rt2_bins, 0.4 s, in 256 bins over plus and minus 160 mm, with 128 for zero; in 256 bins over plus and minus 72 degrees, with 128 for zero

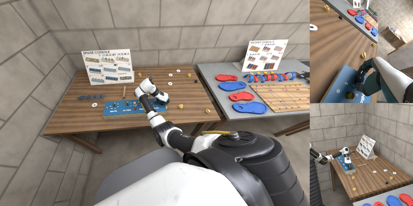R 481 -295 72, 0 0 -100, -40 -91 0, 26, tips 12 25 124, 24 66 125, 6 66 125, -9 42 57, -22 40 52. Base. Head -25 52. Camera 61 -34 704, 55 -26 -79, -42 -91 0

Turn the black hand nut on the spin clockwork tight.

0 128 128 128 129 128 195 177 128 127 128 128 129 128 128 128 128 128 128 129 128 128 129 128 128 128 128 128
